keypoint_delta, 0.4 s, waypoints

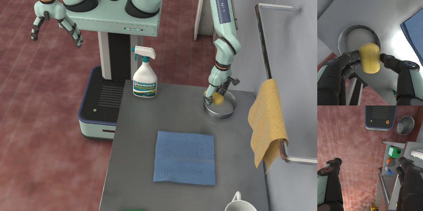R -366 885 1078, 0 100 0, 100 0 -9, 152, tips 0 -92 177, 15 90 178, -15 90 178. L 293 1061 953, 0 100 1, -63 1 -78, 49, tips 0 37 176, 15 -35 178, -15 -35 178. Camera 2033, 4 77 64, 100 -5 0

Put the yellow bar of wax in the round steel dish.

R500500500 L543501511503501516498501479t500486497i500511498m500510498
